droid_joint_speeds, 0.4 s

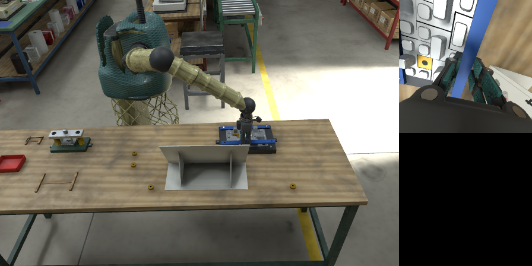R joints 129 43 20 93 122 52 7, 768 -458 86, 0 0 -100, 24 -97 0, 26. Torso joints 696. Base. Camera 935 -1806 1276, -23 73 -64, 96 26 -5

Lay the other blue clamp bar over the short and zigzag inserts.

[-0.01, 0.00, 0.00, 0.00, 0.00, -0.01, 0.00, 0.86, 0.000, 0.000, 0.000, 0.000]
